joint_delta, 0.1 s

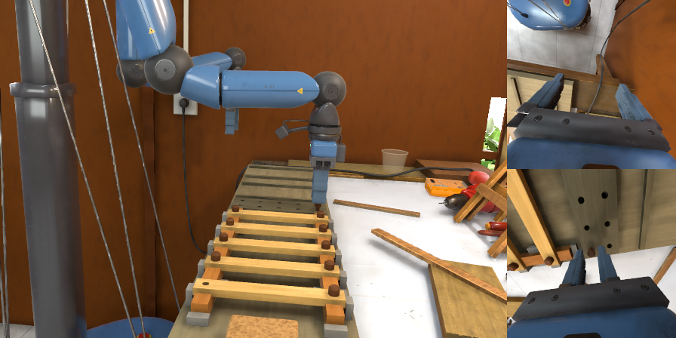R joints 6 12 80 0 -92 7, 506 -260 80, 0 0 -100, 22 98 0, 25. L joints 18 -9 114 0 -105 -30, 364 305 137, 0 -1 -100, 21 98 -1, 94. Torso joints 814. Base. Camera 241 -1128 349, 13 96 -24, 99 -13 4

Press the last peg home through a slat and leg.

R500501488500512500500 B500500500
